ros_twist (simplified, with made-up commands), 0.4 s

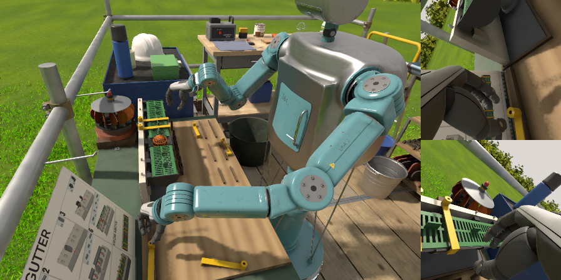R 508 -278 977, 19 -18 -96, 68 -69 26, 33, tips 15 23 124, 24 71 126, 6 70 125. L 655 237 841, 24 15 -96, -44 90 3, 26, tips 15 -27 124, 24 -67 125, 7 -68 125. Base. Camera 618 678 1456, -23 -79 -57, -97 25 4

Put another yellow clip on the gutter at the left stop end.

right_twist: {linear: {x: -0.001, y: 0.001, z: 0.000}, angular: {x: -0.01, y: 0.00, z: 0.00}}
right_gripper: {position: 0.032}
right_thumb: {thumb_x: 0.000, thumb_y: 0.000, thumb_z: 0.000}
right_index: {index_x: 0.000, index_y: 0.000, index_z: 0.000}
right_middle: {middle_x: 0.000, middle_y: 0.000, middle_z: 0.000}
left_twist: {linear: {x: -0.002, y: 0.000, z: -0.010}, angular: {x: -0.02, y: 0.00, z: -0.01}}
left_gripper: {position: 0.026}
left_thumb: {thumb_x: 0.000, thumb_y: 0.000, thumb_z: 0.000}
left_index: {index_x: 0.000, index_y: 0.000, index_z: 0.000}
left_middle: {middle_x: 0.000, middle_y: 0.000, middle_z: 0.000}
cmd_vel: {linear: {x: 0.000, y: 0.000}, angular: {z: 0.000}}
